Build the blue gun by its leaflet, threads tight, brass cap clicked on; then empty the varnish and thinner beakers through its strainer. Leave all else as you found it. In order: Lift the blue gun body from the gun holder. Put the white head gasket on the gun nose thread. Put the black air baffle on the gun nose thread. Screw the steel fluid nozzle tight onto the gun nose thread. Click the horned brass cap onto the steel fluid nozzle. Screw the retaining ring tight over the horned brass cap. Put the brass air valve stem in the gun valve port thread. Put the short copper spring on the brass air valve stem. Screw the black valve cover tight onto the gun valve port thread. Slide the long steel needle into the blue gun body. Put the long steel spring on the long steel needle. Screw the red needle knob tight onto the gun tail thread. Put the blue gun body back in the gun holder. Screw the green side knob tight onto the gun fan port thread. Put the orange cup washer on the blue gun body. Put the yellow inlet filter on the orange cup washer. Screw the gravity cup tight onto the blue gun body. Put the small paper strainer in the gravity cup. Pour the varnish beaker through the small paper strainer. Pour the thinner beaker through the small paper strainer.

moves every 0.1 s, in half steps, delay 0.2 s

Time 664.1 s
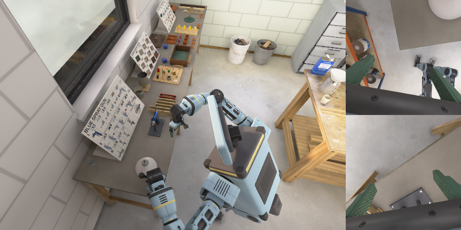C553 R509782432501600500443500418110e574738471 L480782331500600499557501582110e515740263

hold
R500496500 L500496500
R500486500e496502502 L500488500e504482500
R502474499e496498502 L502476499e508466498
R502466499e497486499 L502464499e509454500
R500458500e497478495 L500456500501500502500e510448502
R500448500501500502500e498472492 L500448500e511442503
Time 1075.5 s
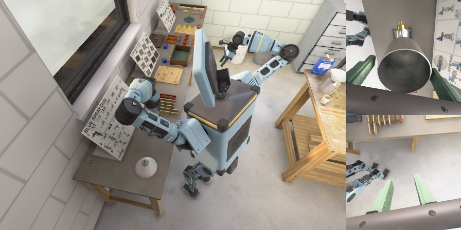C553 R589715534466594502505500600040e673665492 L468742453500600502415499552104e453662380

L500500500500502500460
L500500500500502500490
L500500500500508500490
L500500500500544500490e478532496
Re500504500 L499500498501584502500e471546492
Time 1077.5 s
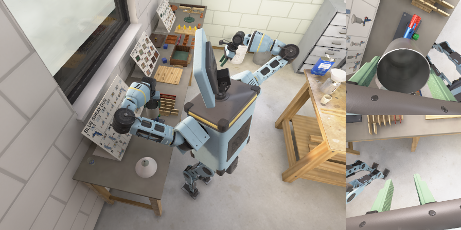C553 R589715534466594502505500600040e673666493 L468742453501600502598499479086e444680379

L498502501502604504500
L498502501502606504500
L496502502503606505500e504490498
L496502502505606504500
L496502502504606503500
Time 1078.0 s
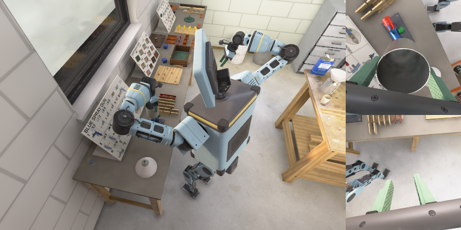C553 R589715534466594502505500600040e673666493 L468742453502600501535500406086e443681379

L499502503504604503500
L499502503504604503500e500496496
L499502503504606503500
L499502503503606501500
L501502502503604501500
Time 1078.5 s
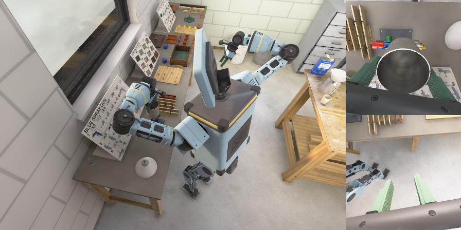C553 R589716534466594501505500600040e673666493 L468743453500600501433501426086e443680379

L501502502503604501500e500498496
L501502502503604501500
L501502502503598501500
L501502502502562499500
hold
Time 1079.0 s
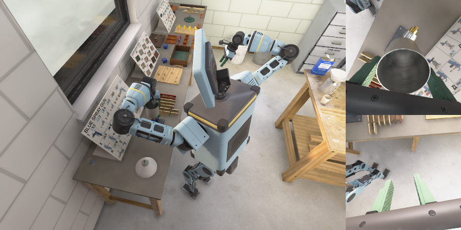C553 R589715534466594502505500600040e673666493 L468743453500600502400500504086e443681379

L501502502502504499500
hold
hold
L500502500502498499518
hold
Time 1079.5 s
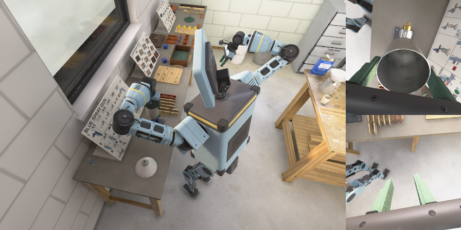C553 R589715534466594502505500600040e673666493 L468743453500600502403499523086e443681379

hold
hold
L501500502500492500500
L501500502499456498500
L500500500501416497500e504492498
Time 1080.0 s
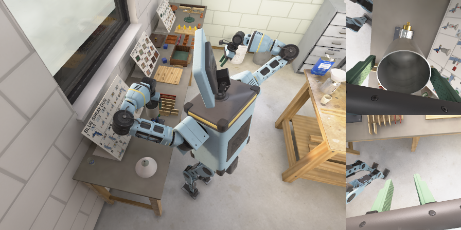C553 R589715534466594502505500600040e673666493 L468743453500600502402500522104e443681379

L500498500501396497500
L500500500499394498500
L500502500498392496500e505484502
L500500500501394497500
L500500500501394497500e505486497
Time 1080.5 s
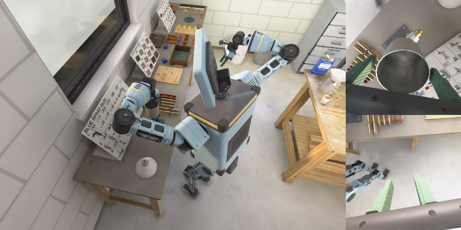C553 R589715534466594502505500600040e673666493 L468743453500600502418501443104e444677379

L500496500499392498500
L500500500499392498500e508482503
L500502500499394498500
L500500500500394496500
L500498500501394497500e509482500
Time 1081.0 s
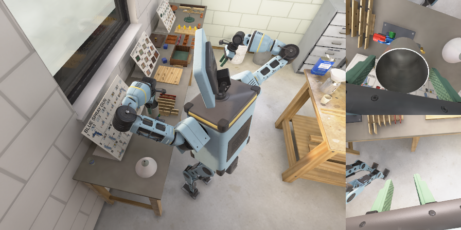C553 R589715534466594502505500600040e673666493 L468743453500600502505502400104e447672379

L500500500499392498500
L500500500499400498500
L500500500501438497500
L500500500502478499500
L500500500500496500500
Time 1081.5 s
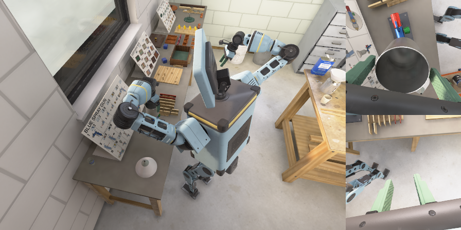C553 R589715534466594502505500600040e673666493 L468743453500600502584501445104e449667379

hold
L500500500500500500497
hold
L500500500500502500497
hold
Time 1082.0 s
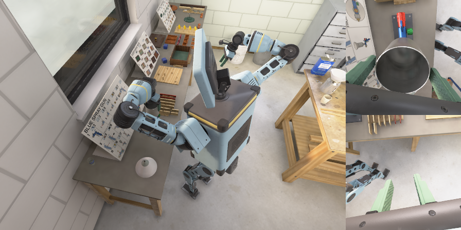C553 R589715534466594502505500600040e673666493 L468743453501600503586501449101e449667379

L500500500500500500497
hold
L500500500500500500497
hold
L500500500500500500497
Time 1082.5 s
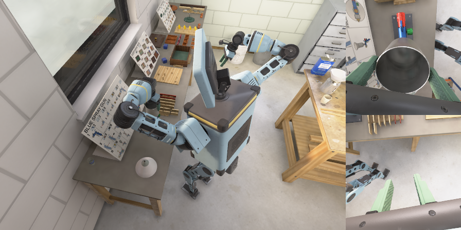C553 R589715534466594502505500600040e673666493 L468743453501600503586501449092e449667379

hold
L500500500500500500497
hold
L500500500500500500497
hold
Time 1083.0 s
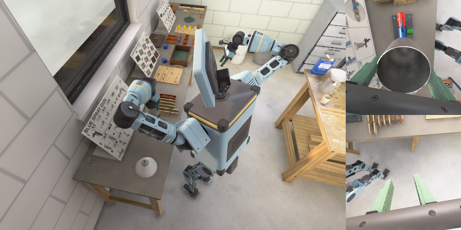C553 R589715534466594502505500600040e673666493 L468743453501600503586501449086e449667379

L500500500500508500500e495512503
L500500500498544501500e482534500
L499502498499584503500
L499502498501602502500
L500502500501606502500e490522498
L500502500499604503500
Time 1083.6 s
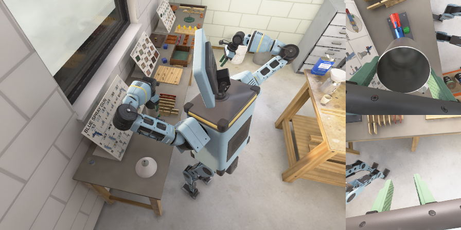C553 R589715534466594502505500600040e673666493 L468743453501600502549502413086e446673379

L500502500501604502500
L500502500501604502500
L500502500502606504500
L498502501502606504500
L500502500501604502500
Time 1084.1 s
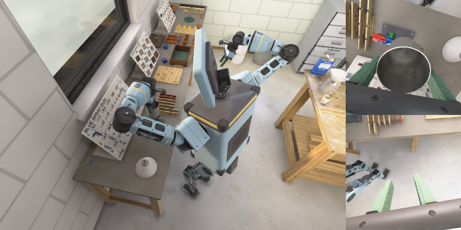C553 R589715534466594502505500600040e673666493 L468743453501600502463502407086e445677379

L500502500501604502500e492520497
L499502498501606502500
L497502499501608502500
L497502499501600502500e495516498
L497502499500564500500
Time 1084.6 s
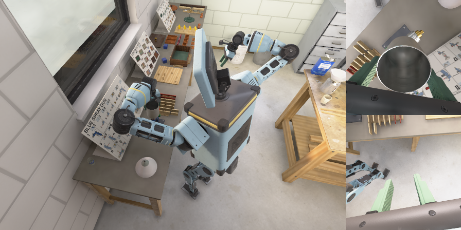C553 R589715534466594502505500600040e673666493 L468743453500600502401500489086e443681379

hold
L498502501500506500500
hold
L497502499500500500517
hold
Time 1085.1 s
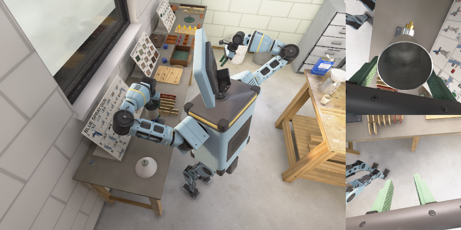C553 R589715534466594502505500600040e673666493 L468743453501600502402500518086e443682379

hold
L500500500
L503496501
L502472499
L500450500502498499500
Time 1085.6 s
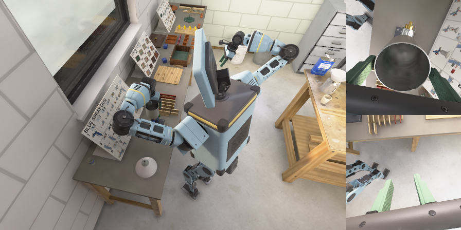C553 R589715534466594502505500600040e673666493 L468743453501600502402500518103e443682379

L499446498503484501500
L500454496503470501500e506482490
L499458494504464500500e504486487
L498460492504464500500
L497464486504464498500
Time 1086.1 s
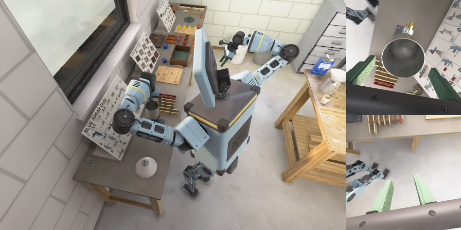C553 R589715534466594502505500600040e673666493 L468730452500600505400500499103e445676376

L496462484504462500500
L493468479504462498500
L493472474504464498500
L491478471504464498500
L491482466504462498500
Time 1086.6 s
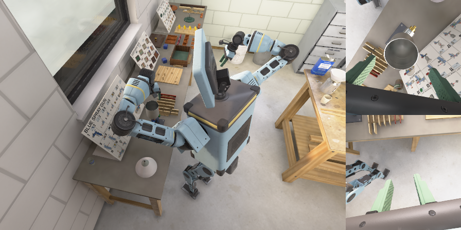C553 R589715534466594502505500600040e673666493 L466721448499600508405501467103e446672369

L490488463505462497500e501506454
L489490461505462497500e501510454
L489494461504464498500e502510456
L490494463505464497500
L490496463505464497500
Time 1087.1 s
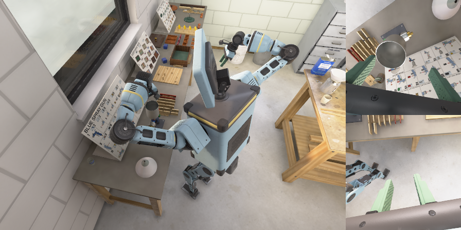C553 R589715534466594502505500600040e673666493 L464717438497599512423505436103e447673356

L490496460505464497500
L490496460504462495500
L490498463504462495500
L490498463504464495500
L489498461506464495500
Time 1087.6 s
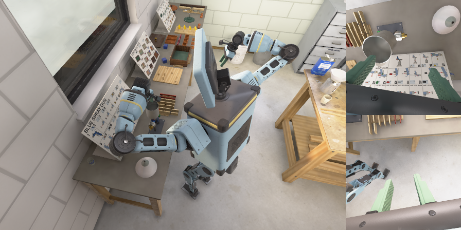C553 R589715534466594501505500600040e673666493 L461716428495599515450511414103e449676344

L489498461506464495500
L490500460504464495500e507530458
L491502462506464495500
L490502463506464495500
L489502461506464495500
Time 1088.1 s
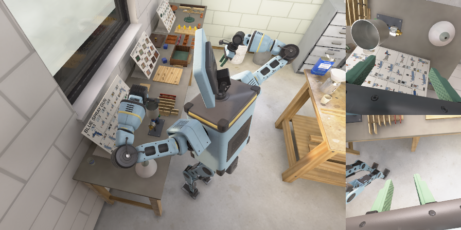C553 R589715534466594501505500600040e673666493 L458716417494598519483518403103e452684332

L490508460505464493500
L490512463505464493500
L489514465505464493500
L491518466505464493500
L491522466507464492500
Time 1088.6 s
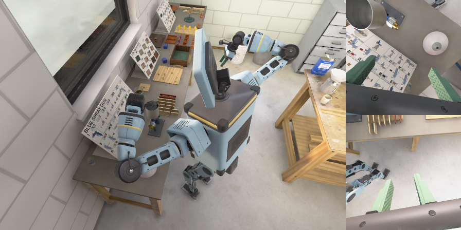C553 R589715534466594502505500600040e673666493 L455718406492597523522524405103e456693321

L491526469507464492500
L491526471507464492500
L493528474507464492500
L493530474507464492500
L492532477507464492500
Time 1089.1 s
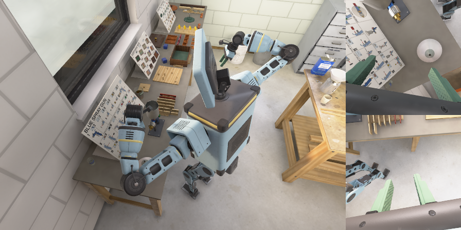C553 R589715534466594502505500600040e673666493 L453725397491596527554528421103e461705313

L493534479506464490500
L494536480506466490500e527536475
L494536480507466492500
L495536482509464491500
L496536484508464489500
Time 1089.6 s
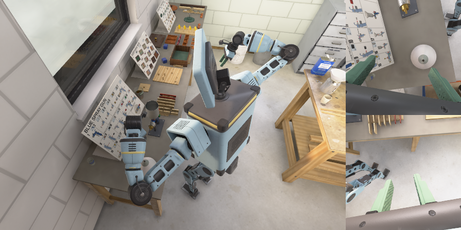C553 R589715534466594502505500600040e673666493 L451733392490595530577527443103e468717307

L494538485508464489500
L494538485508466489500
L495538487508466489500
L496538488508466489500
L496540488508466489500
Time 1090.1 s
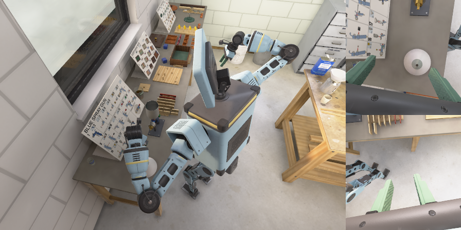C553 R589715534466594502505500600040e673666493 L450744387488593534595521477103e477727302

L496540488510464488500
L496540488509464486500e537520485
L497538490509466486500
L497538490507466487500
L498540492509466486500
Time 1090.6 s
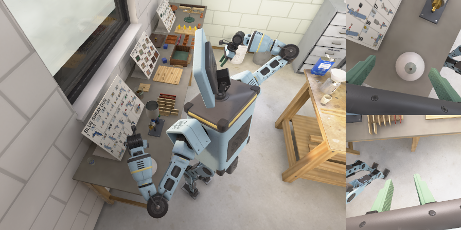C553 R589715534466594502505500600040e673666493 L449754384487592537599511508103e487733299

L496540493510466488500
L496540493510466488500
L498540492509466486500
L498540492509466486500
L497540495509468486500
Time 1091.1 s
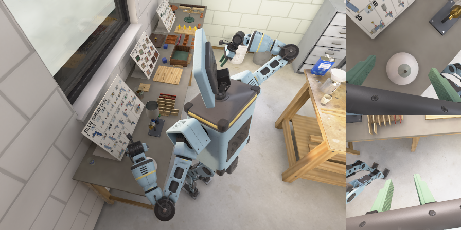C553 R589715534466594502505500600040e673666493 L448765382485590541592497540103e496739298

L498538496509470486500
L498524496507480492500
hold
L500500500500500500500
hold
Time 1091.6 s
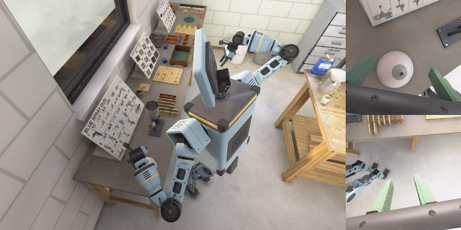C553 R589715534466594502505500600040e673666493 L448773381484589544578484561103e502744298

L500502500500498500500
L499516498503486494500
L500532496509474486500
L499540494511468486500
L498540496511468486500
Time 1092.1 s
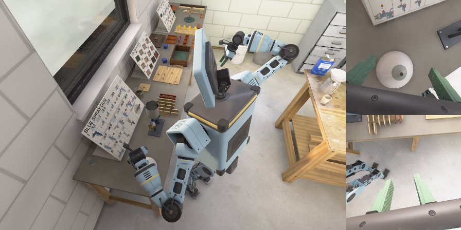C553 R589715534466594502505500600040e673666493 L448776381484588544573481565103e504745298

L498540496510468484500
L498540496510468484500
L498532496507474487500
L499520498505484493500
L500510500503492496500
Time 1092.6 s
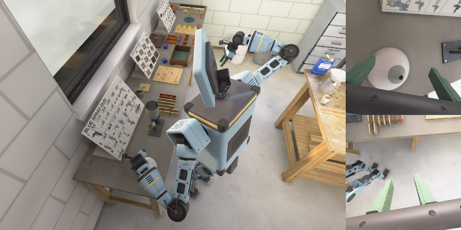C553 R589715534466594502505500600040e673666493 L447787379482586547545464582103e511752300

hold
hold
hold
L486518507500504500497
L472536515500508500500
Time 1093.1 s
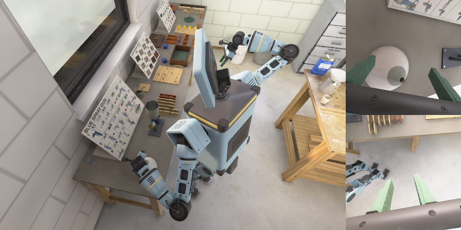C553 R589715534466594502505500600040e673666493 L447788379482586548541462583103e512752301

L474542516500506500497
L485542510500504500500
L493542504500502500497
L498542501
L500540500501500502497
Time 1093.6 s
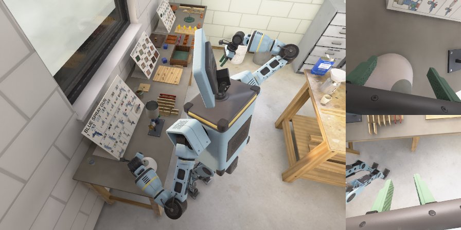C553 R589715534466594502505500600040e673666493 L442800382485586549545462581094e506755303

L502536499500500500500
L520522494495502494497
L540508490492506489500
L552500487490510480497
L553500486487510475500
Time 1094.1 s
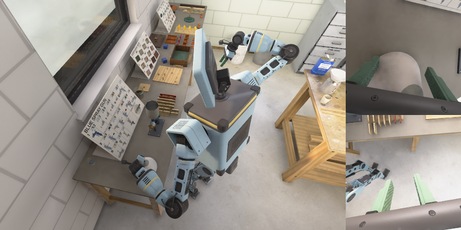C553 R589715534466594502505500600040e673666493 L448807381491589546545463581085e508755303

L553500486486512473497
L553500486485512472500
L553500486483512473497
L555500485484512474500
L555500485486510473497
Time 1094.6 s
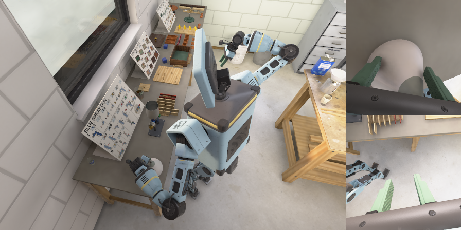C553 R589715534466594502505500600040e673666493 L462807377518593532545463581079e502749301

L555500485485508472500
L545500488488508477497
L533498490491506482500
L520500494494504489497
hold
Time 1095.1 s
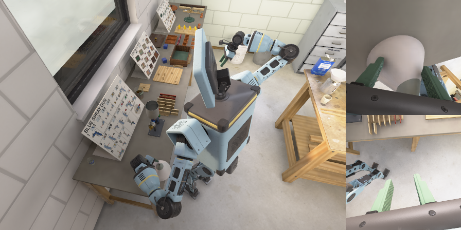C553 R589715534466594502505500600040e673666493 L474806374538590521543463582073e497745300

L500500500500500500497
hold
L498500501500500500497
hold
L500500500500500500497
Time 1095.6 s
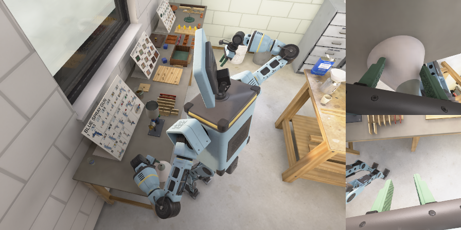C553 R589715534466594502505500600040e673666493 L475806373540590520543463582064e496745300

hold
L500500500500500500497
hold
L500500500500500500497
hold
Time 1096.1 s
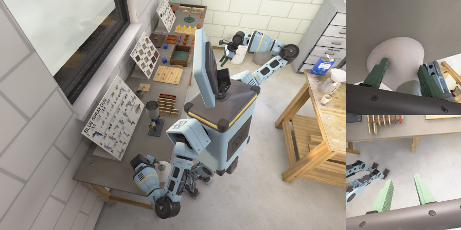C553 R589715534466594502505500600040e673666493 L475806373540590520543463582058e496745300

L500500500501500502497
hold
L500500500500500500497
hold
L500500500500500500497
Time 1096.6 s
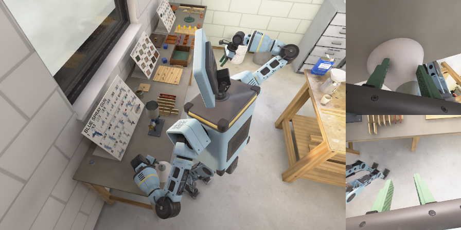C553 R589715534466594502505500600040e673666493 L475806373539590520543463582049e496745300

L504500500
L511500499500500500497
L512502498
hold
hold
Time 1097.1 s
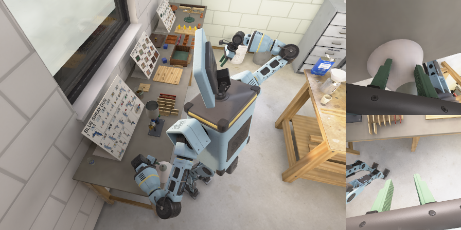C553 R589715534466594502505500600040e673666493 L477806373539590520543463582043e498745300

hold
L500476500
L498452501
L497442499
L496440502
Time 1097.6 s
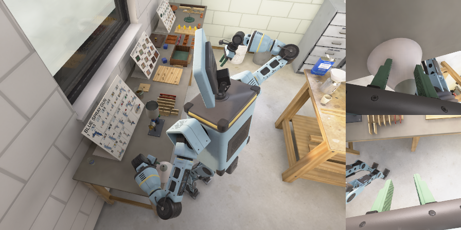C553 R589715534466594502505500600040e673666493 L476801373539590520543463582043e498744299

L493438508
L486438516
L476436533
L468434551
L462434561
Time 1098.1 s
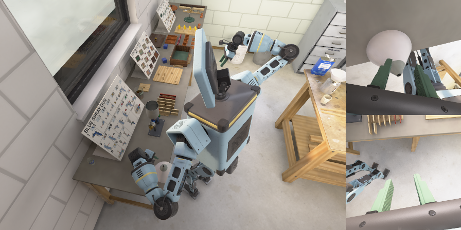C553 R589715534466594502505500600040e673666493 L473785377539590520543463582043e490740300

L459436564e401430536
L458440567e405408538
L458442567e413390545
L460448561
L465456554503498501500
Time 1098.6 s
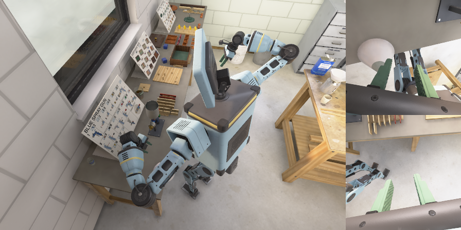C553 R589715534466594502505500600040e673666493 L461766396540590519543463582043e464719311

L476468540
L483482524
L490492512
L497498504500500500500
L500500500
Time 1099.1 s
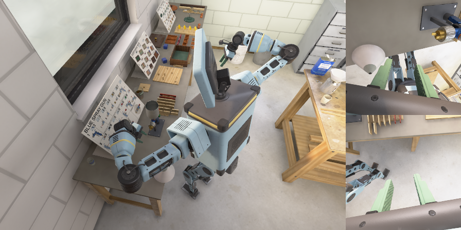C553 R589715534466594502505500600040e673666493 L456760404540590520543462582043e456699319

hold
hold
B498501504
B494503512
B490506522
B486509530
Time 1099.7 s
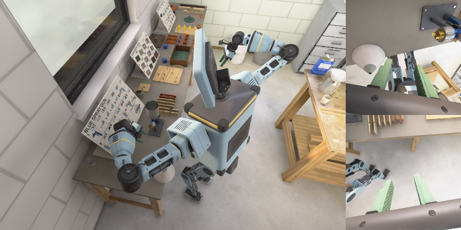C553 R587716534466594501503500600040e672666493 L457760400539590521540463583043e458699317

B482512538
B478514545
B475515552
B471516559
B468518565
